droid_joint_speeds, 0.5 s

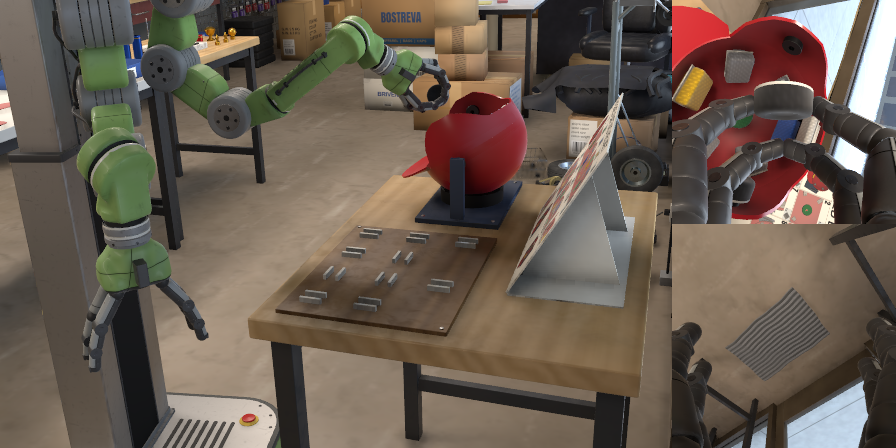R joints 63 -19 72 60 120 147 18, 260 -550 95, 0 0 -100, 78 63 0, 126, tips 18 -74 147, 18 74 147, -18 74 147, -18 -74 147. L joints -5 -17 58 86 -4 -96 -125, 602 288 241, 67 48 -57, 52 24 82, 38, tips 19 26 146, 18 -28 147, -18 -5 140, -18 5 140. Torso joints 679. Base. Camera 730 -1446 629, -20 91 -36, 98 19 -6

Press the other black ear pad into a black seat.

[0.00, 0.00, 0.00, 0.00, 0.00, 0.00, 0.00, 0.00, 0.000, 0.000, 0.000, 0.000, 0.000, 0.000, 0.000, 0.000, 0.000, 0.000, 0.000, 0.000, 0.23, 0.14, -0.30, -0.21, -0.23, 0.73, -0.81, 0.81, 0.000, 0.000, 0.000, 0.000, 0.000, 0.000, 0.000, 0.000, 0.000, 0.000, 0.000, 0.000, 0.000, 0.000, 0.000, 0.000]
